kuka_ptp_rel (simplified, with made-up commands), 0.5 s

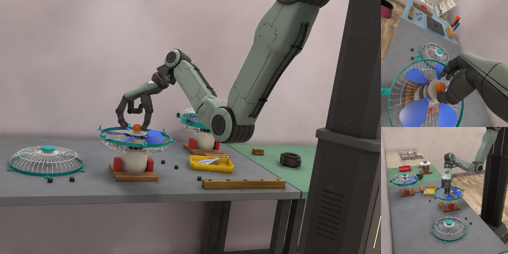R joints 15 19 102 25 -92 -37, 645 -52 178, 1 -1 -100, 87 49 1, 50, tips 16 22 149, 31 90 150, 9 90 150, -14 48 80. Torso joints 721. Base. Camera -370 885 466, 62 -76 -20, -75 -65 12

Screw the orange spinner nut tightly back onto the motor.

PTP_REL {A1 1.08, A2 -1.22, A3 2.07, A4 0.55, A5 -1.16, A6 -0.48}
GRIP(42.2)
SET_thumb({thumb_x 0.5, thumb_y 1.2, thumb_z 0.0})
SET_index({index_x -0.2, index_y -1.7, index_z 0.5})
SET_middle({middle_x -0.2, middle_y -1.8, middle_z 0.0})
SET_ring({ring_x 0.1, ring_y 0.0, ring_z 0.2})
